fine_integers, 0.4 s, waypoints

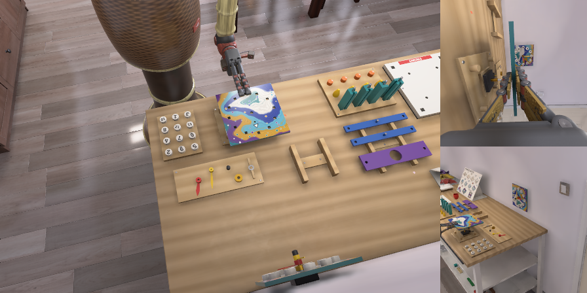R 468 -206 93, 57 -82 -2, 1 -2 100, 8. Base. Camera 617 -806 884, -18 41 -89, 94 34 -3
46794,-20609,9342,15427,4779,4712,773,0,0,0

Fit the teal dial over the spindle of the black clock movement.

42140,-19460,8762,15147,4680,4715,0,-14,-16,2
